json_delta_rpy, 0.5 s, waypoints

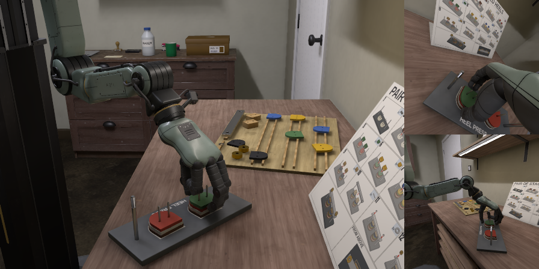R 528 -231 46, 0 0 -100, 85 -53 0, 61, tips 19 16 149, 31 96 150, 8 97 150, -13 48 78. Base. Camera 737 -925 452, -27 90 -35, 96 28 -2

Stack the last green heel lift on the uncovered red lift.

{"arm": {"position": {"x": 5.0, "y": 12.9, "z": 55.3}, "rotation": {"roll": -0.1, "pitch": -0.1, "yaw": 1.3}, "thumb": {"thumb_x": 0.0, "thumb_y": 0.4, "thumb_z": 0.0}, "index": {"index_x": 0.0, "index_y": 0.2, "index_z": 0.0}, "middle": {"middle_x": -0.1, "middle_y": 0.4, "middle_z": -0.1}, "ring": {"ring_x": 0.0, "ring_y": 0.1, "ring_z": 1.7}}}
